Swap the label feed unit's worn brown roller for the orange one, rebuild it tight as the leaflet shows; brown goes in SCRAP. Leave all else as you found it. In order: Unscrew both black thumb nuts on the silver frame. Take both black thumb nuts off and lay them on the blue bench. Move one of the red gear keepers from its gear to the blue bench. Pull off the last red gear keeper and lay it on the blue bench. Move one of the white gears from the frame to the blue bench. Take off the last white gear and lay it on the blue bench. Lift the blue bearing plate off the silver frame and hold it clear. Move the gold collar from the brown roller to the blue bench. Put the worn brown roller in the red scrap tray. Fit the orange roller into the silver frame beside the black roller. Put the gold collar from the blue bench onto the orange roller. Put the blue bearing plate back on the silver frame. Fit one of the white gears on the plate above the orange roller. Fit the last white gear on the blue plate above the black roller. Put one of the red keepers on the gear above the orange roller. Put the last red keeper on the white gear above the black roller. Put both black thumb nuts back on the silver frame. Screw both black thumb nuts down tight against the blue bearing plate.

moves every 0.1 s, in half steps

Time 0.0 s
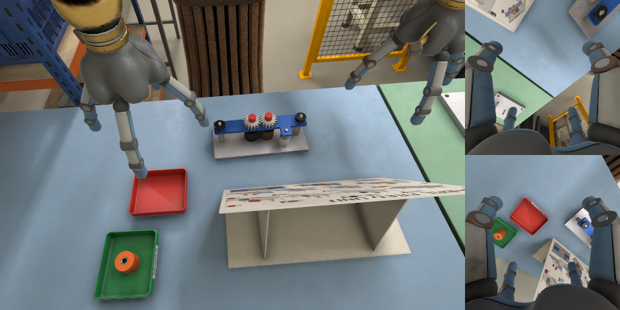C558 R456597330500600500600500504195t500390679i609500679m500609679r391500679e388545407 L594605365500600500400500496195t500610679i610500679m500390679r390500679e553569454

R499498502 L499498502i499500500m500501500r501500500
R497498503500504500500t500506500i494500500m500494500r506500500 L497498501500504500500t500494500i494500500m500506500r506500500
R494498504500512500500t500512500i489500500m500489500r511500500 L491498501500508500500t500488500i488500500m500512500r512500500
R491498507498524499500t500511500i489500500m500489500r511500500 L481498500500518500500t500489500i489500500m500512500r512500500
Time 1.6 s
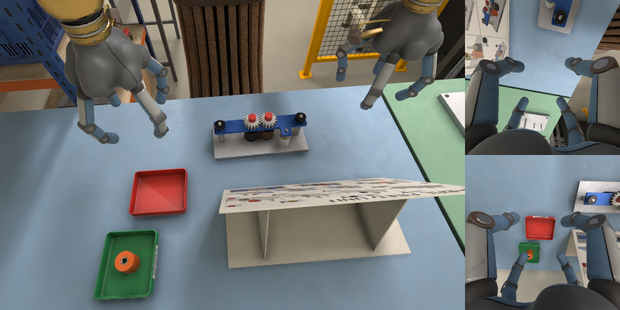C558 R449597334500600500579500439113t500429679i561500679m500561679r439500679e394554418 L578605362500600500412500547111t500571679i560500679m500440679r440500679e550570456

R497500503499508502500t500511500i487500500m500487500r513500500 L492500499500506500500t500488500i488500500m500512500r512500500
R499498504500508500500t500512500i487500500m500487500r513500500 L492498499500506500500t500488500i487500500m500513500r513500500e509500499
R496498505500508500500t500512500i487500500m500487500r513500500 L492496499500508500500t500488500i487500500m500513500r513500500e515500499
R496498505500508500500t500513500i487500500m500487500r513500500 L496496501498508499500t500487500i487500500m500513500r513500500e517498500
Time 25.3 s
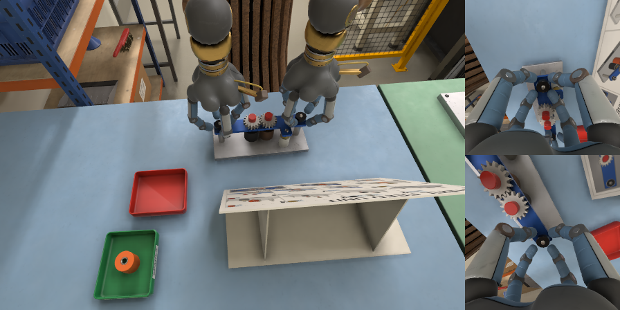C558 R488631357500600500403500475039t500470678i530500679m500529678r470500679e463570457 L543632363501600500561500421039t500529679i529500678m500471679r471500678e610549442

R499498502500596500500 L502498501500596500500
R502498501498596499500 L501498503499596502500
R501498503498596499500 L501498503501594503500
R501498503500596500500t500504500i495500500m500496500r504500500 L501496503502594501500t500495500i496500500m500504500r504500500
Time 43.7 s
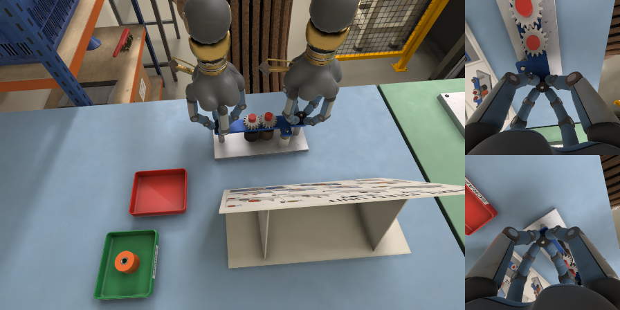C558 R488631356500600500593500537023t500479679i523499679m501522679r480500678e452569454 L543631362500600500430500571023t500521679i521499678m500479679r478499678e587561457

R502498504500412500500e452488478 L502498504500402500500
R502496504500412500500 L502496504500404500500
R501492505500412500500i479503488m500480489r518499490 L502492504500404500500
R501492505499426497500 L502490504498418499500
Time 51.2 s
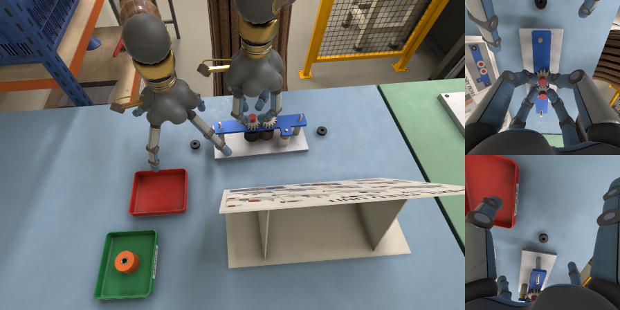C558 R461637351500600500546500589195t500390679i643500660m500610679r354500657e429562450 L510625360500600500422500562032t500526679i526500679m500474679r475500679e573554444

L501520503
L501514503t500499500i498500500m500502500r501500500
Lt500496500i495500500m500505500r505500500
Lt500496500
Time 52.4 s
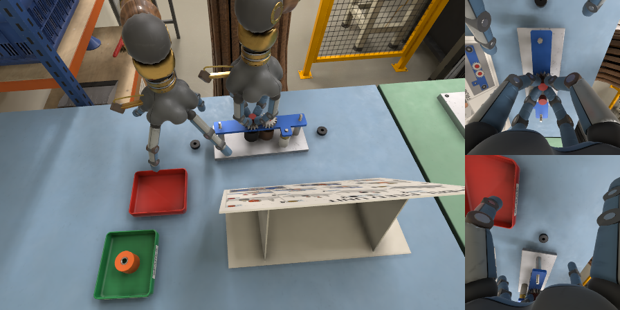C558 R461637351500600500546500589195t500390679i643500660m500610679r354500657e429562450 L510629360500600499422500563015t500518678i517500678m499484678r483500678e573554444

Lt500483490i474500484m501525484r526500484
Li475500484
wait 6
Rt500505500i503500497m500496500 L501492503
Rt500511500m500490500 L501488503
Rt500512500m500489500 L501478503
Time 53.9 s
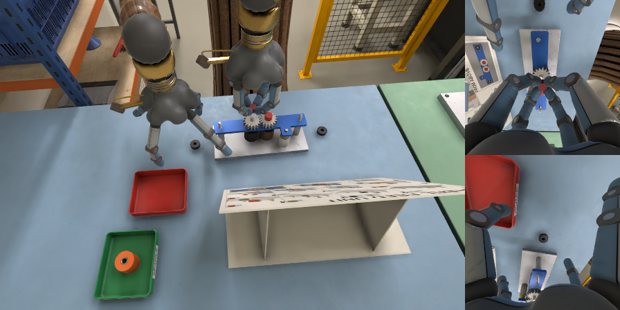C558 R461637351500600500546500589162t500408679i643500661m500590679r354500657e429562450 L510620362500600499422501563014t500518678i517500678m500484678r483500678e574554445

Rt500506500m500497500 L498504557
Rt500507500m500497500 L498532585
Rt500497500 L496550600
Rt500501500i502500498m500490500r502500502 L497564591
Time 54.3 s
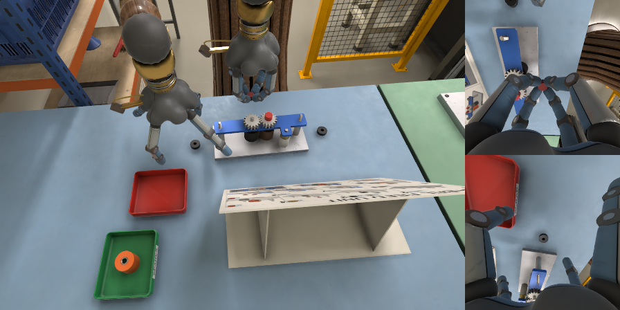C558 R461637351500600500546500589155t500411679i642500661m500586679r354500657e429562450 L509628380500600499422500563014t500518678i517500678m500484678r483500678e575562459

Ri503500497m500497500r501500500 L498570569
Rt500505500 L500572539
Rt500504500m500496500 L501572517i475501484m500524485r525502484
Rt500509500i501500499m500487500r501500500 L501566505
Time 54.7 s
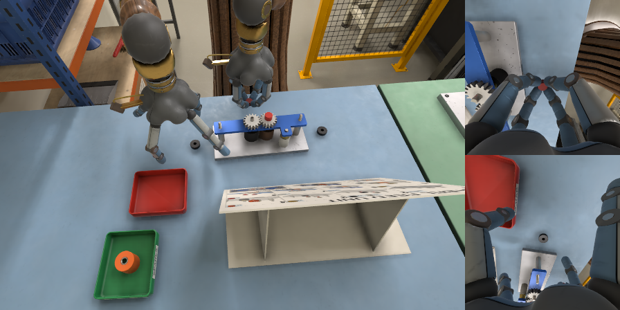C558 R461637351500600500546500589144t500416679i641500662m500580679r359500662e429562450 L509644387500600500422501562014t500518678i517500678m500484678r483500678e575565467

Rt500499500i505500496m500500499r495500496 L501556503
Rt500499500m500506500r495500496 L501538503
Ri505500496r495500496 L502522504
Ri504500496m500505500r496500496 L502510504
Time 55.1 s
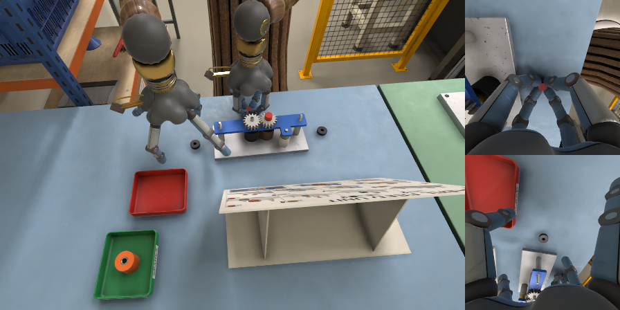C558 R461637351500600500546500589146t500417679i644500659m500583679r356500660e429562450 L509652387500600500422501563014t500518678i517500678m499484678r483500678e574565467

Ri502500498
Rr497500497
Rr497500497
Rr497500497
Rr497500497
Rt500505500m500495500r496500496 Lt500492496i487501493m500512493r513500493
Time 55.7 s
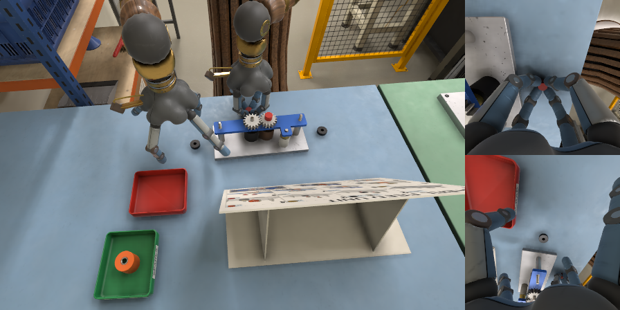C558 R461637351500600500546500589147t500417679i646500658m500584679r359500662e429562450 L509652387500600499422500563014t500518678i517500678m499484678r483500678e575565467

Rt500511500m500490500 L502500501t500501500i499500500m500501500r501500500
Rt500511500m500489500 Li501500500m500499500r499500500
Rm500489500 Lt500501500i501500500m500498500r499500500
Rt500504500m500488500 L501498503t500501499i502500499m500498499r498500499
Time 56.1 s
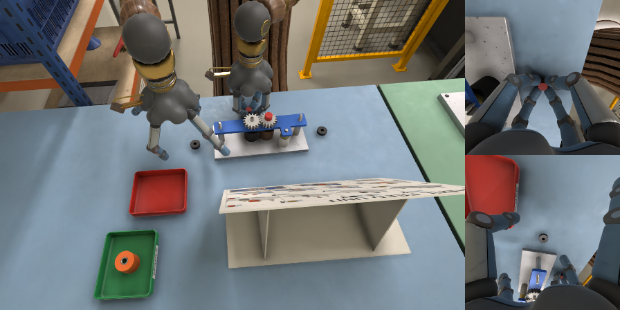C558 R461637351500600500546500589125t500428679i646500658m500573679r359500662e429562450 L509652387500600499422500563018t500520678i519500679m499482679r481500679e574565467

Rt500503500m500488500 L501496503t500502499i502500499m500498499r498500499
Rt500508500m500488500 L501490503t500506500i507500500m500493500r493500500
Rt500512500m500488500 L503482502r494500500e507498492
Rt500512500m500494500 L503462502t500503501
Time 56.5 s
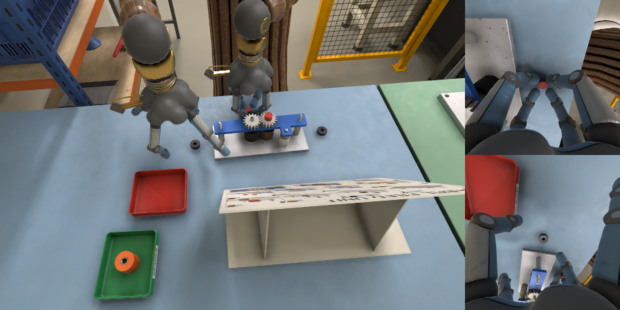C558 R461637351500600500546500589103t500436679i646500658m500559679r359500662e429562450 L509650387500600499422501563029t500525678i524500679m499477678r476500678e575565467

Rt500507500m500499500 L501438503i502500500
Rt500504499i498500501m500492498r496500496 L504420498
Rt500503500i500501500m500497500r495500496 L508412486
Rt500505499i500501500m500494499 L519414465m501500500
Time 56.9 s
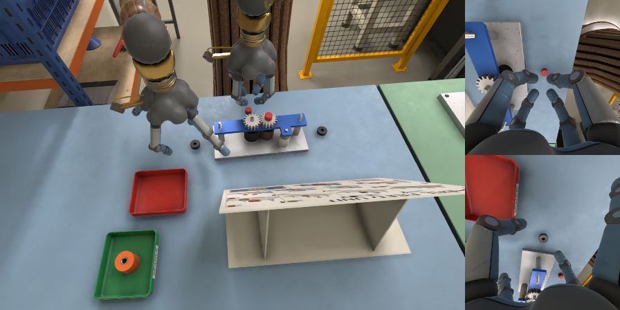C558 R461637351500600500546500589088t500444679i644500658m500552678r359500662e429562450 L510634385500600499422501563031t500526679i526500679m499475678r474500678e576565467

Rt500510498i495500504m500489497r499500499 L533426438
Rt500501500i500499500m500502500r496500496 L542448418
L544472410
Ri503500497r495500496 L538488425
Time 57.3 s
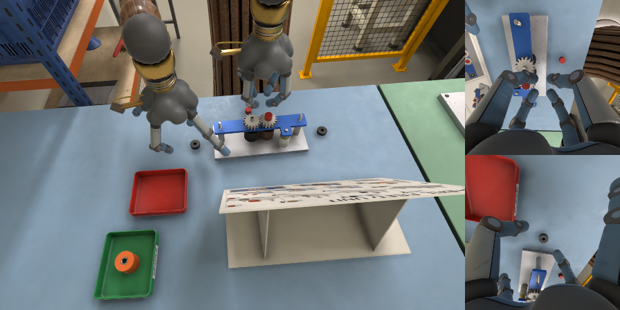C558 R461637351500600500546500589083t500448678i644500659m500550678r358500661e429562450 L517623369500600499422500563031t500526679i526500679m500475678r474500678e578560454

Rr495500496 L526494453
L514496476
Rr499500499
Ri501500500r499500499
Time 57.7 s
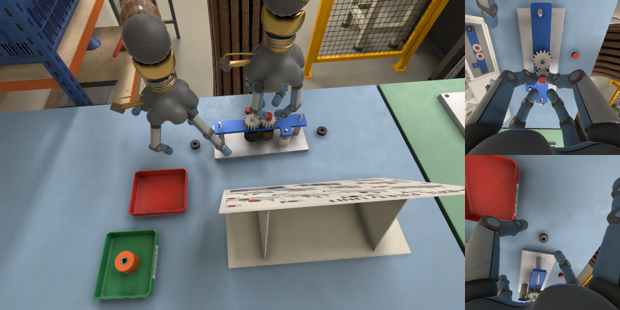C558 R461637351500600500546500589087t500447679i645500657m500553679r355500659e429562450 L521622361500600500422500563031t500526679i526500679m500475678r474500678e578557449

hold
hold
hold
hold
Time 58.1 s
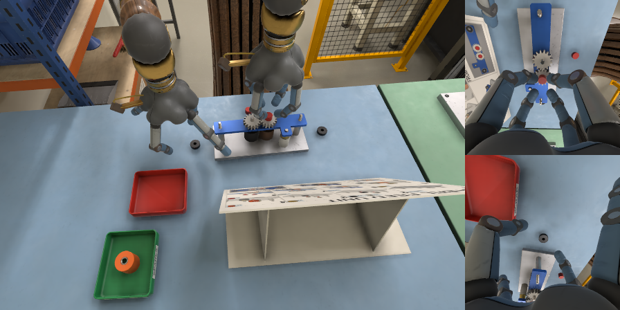C558 R461637351500600500546500589087t500447679i646500657m500553679r356500659e429562450 L521622361500600499422500563031t500526679i526500679m500475678r474500678e578557449

L503506502
L503514502502498501500
L502520504
L502524501
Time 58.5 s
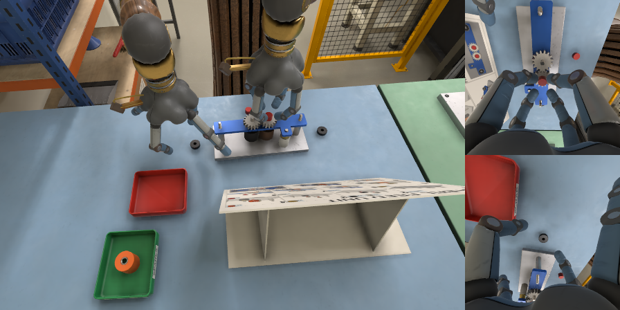C558 R461637351500600500546500589087t500447679i646500657m500553679r356500659e429562450 L521625361500600500421500562031t500526679i526500679m500475678r474500678e578557449

L502520501
L501512503t500498500i498500500m500502500r502500500e504496493
Lt500495500i496500500m500504500r504500500
Li495500500
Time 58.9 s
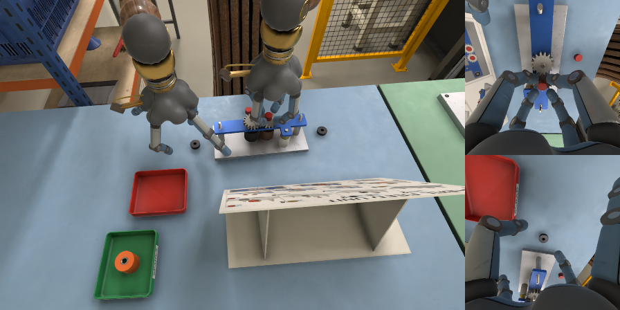C558 R461637351500600500546500589087t500447679i646500657m500553679r356500659e429562450 L521629361500600500421500562030t500525679i525500679m500475679r475500678e578557449

Lt500495500i495500500m500504500r504500500
Lt500495500i495500500m500504500r504500500
Lt500495500i495500500m500504500r504500500
Lt500501500i495500500m500505500r505500500
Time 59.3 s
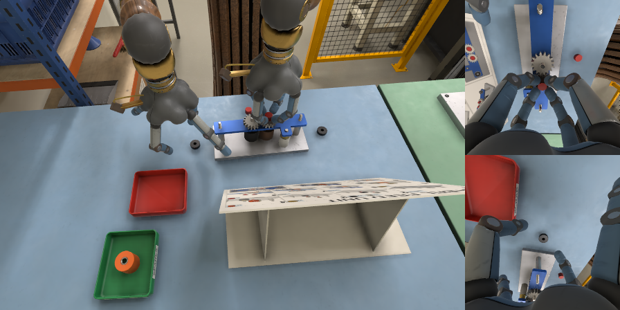C558 R461637351500600500546500589087t500447679i646500657m500553679r356500659e429562450 L521629361500600500421500562018t500518679i519500679m500480679r480500679e578557449

L503500502i500500499m500505500r505500500
Lt500499499i498500499m500501499r501500500
Lt500490496i489499494m500509495r509499495
Lt500483492i478499489m500518489r518499489
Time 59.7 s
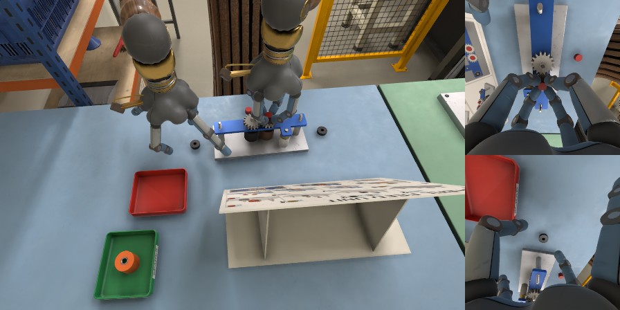C558 R461637351500600500546500589087t500447679i646500657m500553679r356500659e429562450 L521629361500600500421500562017t500519679i519501679m500482679r482501679e578557449

Lt500480489i472500483m500525484r525499484
Lr524500484
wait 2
Rt500505500m500495500 L503494502
Rt500511500m500489500 L503490502
Rt500512500m500489500 L503480502
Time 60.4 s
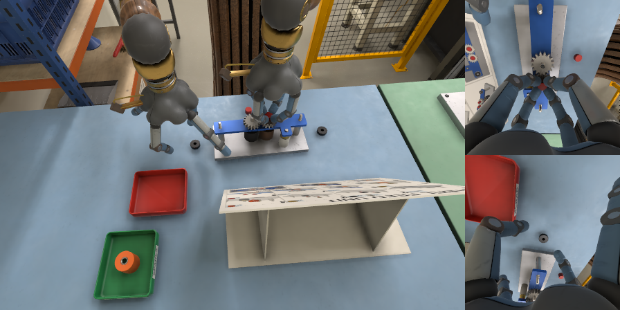C558 R461637351500600500546500589078t500452679i646500657m500549679r356500659e429562450 L521629361500600500421499562014t500517679i517500679m500483678r484500678e578557449

Rt500501500m500498500 L503466502
Rt500506498i498500502m500491497r501500500 L501458505t500484491i476501485m500522486r521500487
Rt500502500i499500500m500496500r498500498 L502460513t500485492i478501487m500520488r519500489
Rt500505499i499500501m500494499r499500499 L501478533t500487492i480501488m500518489r517500489
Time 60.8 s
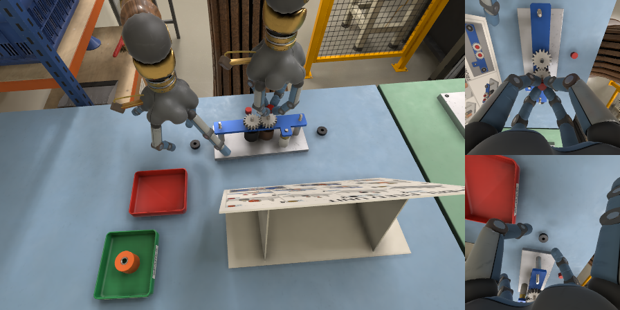C558 R461637351500600500546500589061t500460678i645500659m500540677r358500662e429562450 L521621362500600500421500562014t500517679i517500679m500483678r483500678e579557450

Rt500508498i497500503m500489497r501500500 L501504557t500485491i477501486m500521487r520500488
Rt500499500i503500497m500501500r496500496 L501530584t500483490i475501484m500523485r522500486
Rt500503499i501500499m500495499r497500497 L501550599t500482489i474501483m500525484r524500485
Rt500496502i503500497m500506503r495500496 L501564592
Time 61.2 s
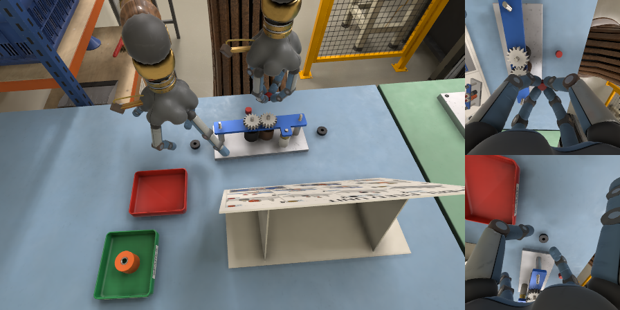C558 R461637351500600500546500589054t500462677i644500659m500536677r360500663e429562450 L521626378499600500421499562014t500517679i517500679m500483678r483500678e580564465

Ri502500498r495500496 L504570568t500485491i477501486m500521487r520501487
L502572539t500488493i481501489m501517490r516501490
Rr496500496 L500572516
Rt500499500 L501566505t500486492i480501488m501518489r518500489
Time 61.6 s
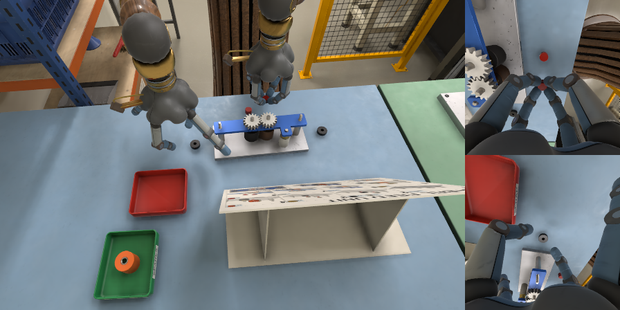C558 R461637351500600500546500589060t500460679i646500658m500540679r356500660e429562450 L521642388500600500421500562014t500517679i517500679m500483678r483501678e579567474

Rr497500497 L503556502t500484491i478501486m501521487r520500488
Rr495500496 L502540504t500483490i475501485m501523486r523500486
L501524503t500482489i474501483m501524484r524500485
Rr497500497
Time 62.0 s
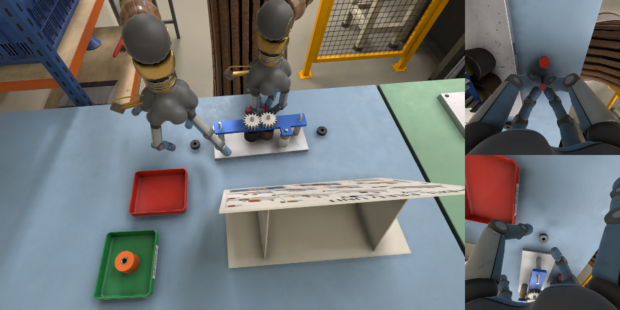C558 R461637351500600500546500589060t500460679i646500658m500540679r354500658e429562450 L521652387500600501421500562014t500517679i517500679m500483678r483500678e578567474

L501500503t500487493i481501489m501517490r516500490
Lr516500491
Lm501518490r517501490
Lt500489494i484500491m500515492r514500492
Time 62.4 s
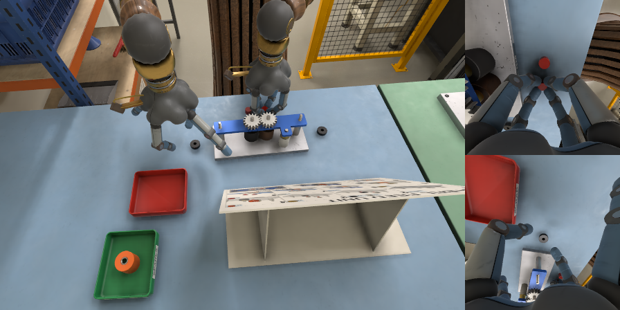C558 R461637351500600500546500589060t500460679i646500658m500540679r354500657e429562450 L521652387500600500421500562014t500517679i517500679m500483678r483500678e578567474

Lt500496498i494500497m500505497r505500497
L501502503t500501500i501500500m500499500r499500500
Lt500501500i501500500m500499500r499500500
L502500501t500502500i502500500m500499500r499500500
L502498501t500502500i502500500m500498500r498500500
R503496502 L501494503t500506500i506500500m500494500r494500500
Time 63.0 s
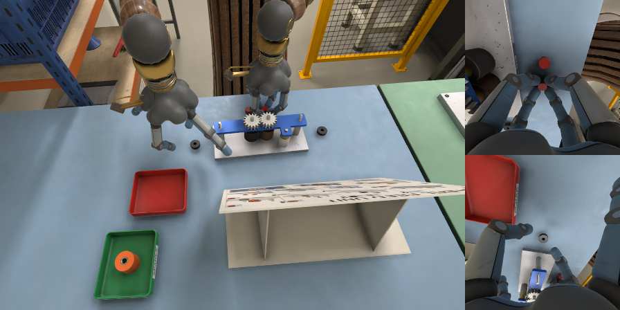C558 R461637351500600500546500589060t500460679i646500658m500540679r354500657e429562450 L521652387500600500421500562019t500519679i519500679m500481679r481500678e579567474

R511488504 L501488503t500507500i507500500m500493500r492500500
R525478508498498499500 L503478502t500502500i502500500m500498500r497500500
R548462513498494499500 L505456503500502500500t500505500i505500500m500495501r494500501
R571450517500492500500 L511440504500504500500t500509500i510500500m500490501r490500501
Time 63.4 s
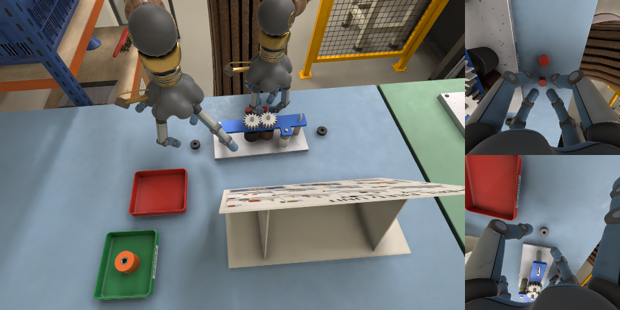C558 R467632352500600500544500590060t500460679i646500657m500540679r354500657e430562450 L521646388500600500422500562030t500525679i525500679m500475679r475500678e579568475

R595458520502488501500 L531442502500514500500t500515500i515500500m500485500r485500500
R612472523502488501500 L555456502500524500500t500517500i518500500m500482500r482500500
R622486526500486500500 L583476505501538498500r487500500
R620496525500486500500 L604490506501548498500i508500500
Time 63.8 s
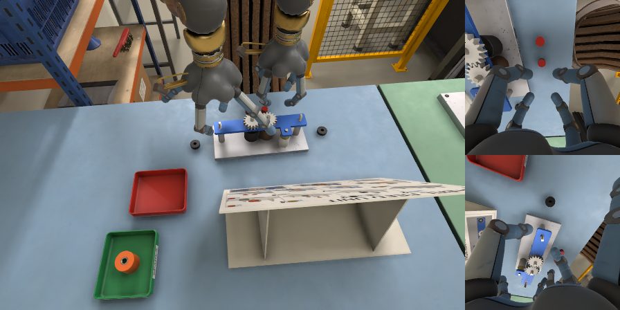C558 R490626356500600500536500593060t500460679i646500657m500540679r354500657e436563445 L533637388499600500434500575067t500544679i542500679m500458679r457500679e581569481

R603498522501488498500 L604498506501546498500
R582498519499492497500 L590500505500540500500
R557498513499494497500 L566500502499530497500
R534498509 L540500503499518497500
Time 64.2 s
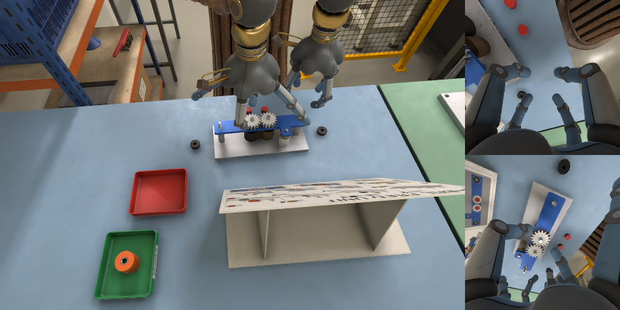C558 R508626360500600500529500596060t500460679i646500657m500540679r354500657e442563440 L552637389499600500460500591071t500545679i545500679m500455679r454500679e582570489

R515500506498498499500 L518498501501508498500
R504500505 L505498503
hold
hold
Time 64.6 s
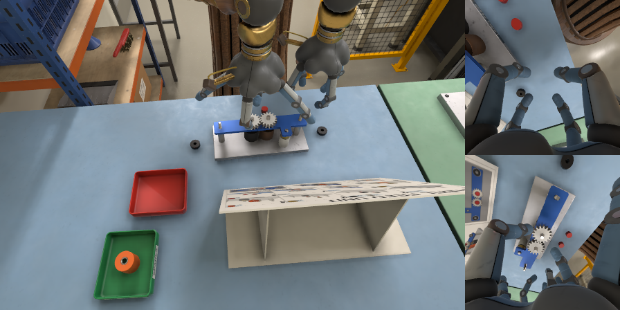C558 R510626360500600500528500596060t500460679i646500657m500540679r354500657e442563440 L554637389499600500463499593071t500546679i545500679m500455679r454500679e582570489

hold
R502506501
R502514501
R502522501
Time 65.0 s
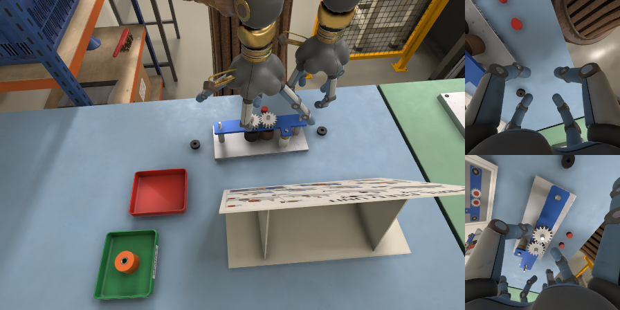C558 R510627360500600500528500596060t500460679i646500657m500540679r354500657e443563440 L554637389500600501463499593071t500546679i545500679m500455679r454500679e582570489

R501524503
R501518503500500500500
R499510502t500502500m500497500
R499506502t500505500m500495500
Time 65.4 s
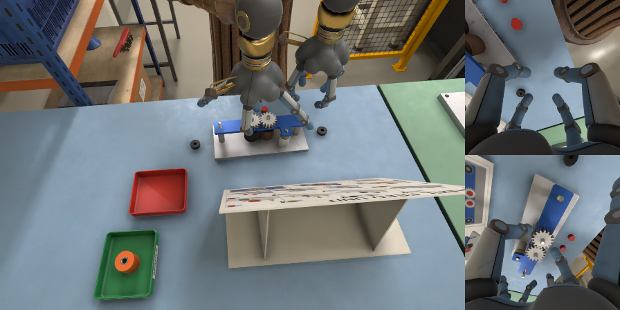C558 R510632360500600500528500596060t500460679i646500657m500540679r354500657e443563440 L554637389500600501463499593071t500546679i545500679m500455679r454500679e582570489

Rm500495500
R501500503t500505500m500495500
Rt500505500m500495500
Rt500505500m500495500
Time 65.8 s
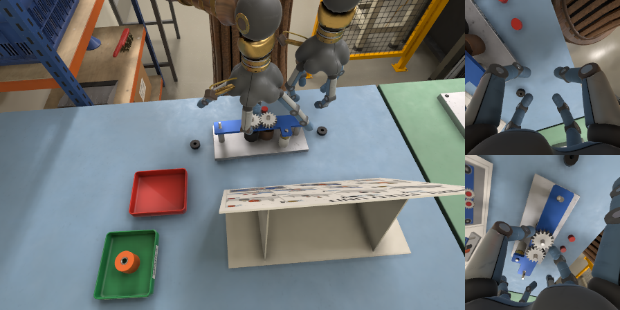C558 R510632360500600500528500596047t500466679i646500657m500533679r354500657e443563440 L554637389500600501463499593071t500546679i545500679m500455679r454500679e582570489

Rt500505500m500495500
R501496503t500501499m500498499
R501486503t500504498i498500502m500493497r503500503
R501474503t500508496i492500506m500487494r507500506
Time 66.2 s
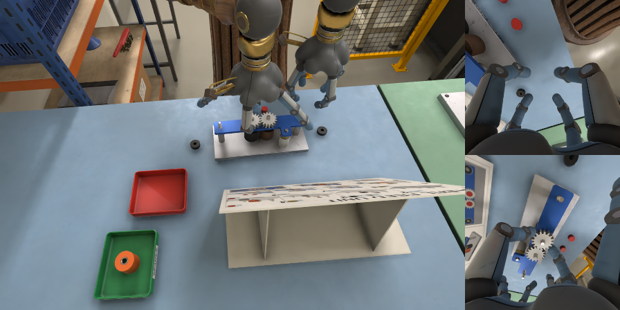C558 R510632360500600500528500596044t500468679i646500657m500532679r354500657e443563440 L554637389500600501463499593071t500546679i545500679m500455679r454500679e582570489

R501456503t500511495m500485493r507500506
R501444503i492500506r508500506
R491452507500496500500i492500506r508500506e494498494
R479472511502492501500i492500505r508500506e495502509
